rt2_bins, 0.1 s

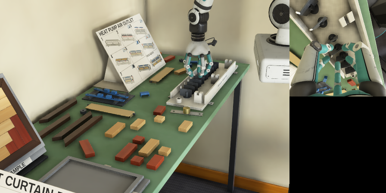R 389 -255 81, -1 0 -100, 15 99 0, 48, tips 0 -32 146, 30 -10 146, 19 26 146, -19 25 146, -31 -10 147. Base. Camera 283 1420 688, 19 -90 -40, -98 -19 -3

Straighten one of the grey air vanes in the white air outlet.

0 128 128 128 128 128 128 178 128 128 128 128 128 128 128 128 128 128 128 128 128 128 128 128 128 128
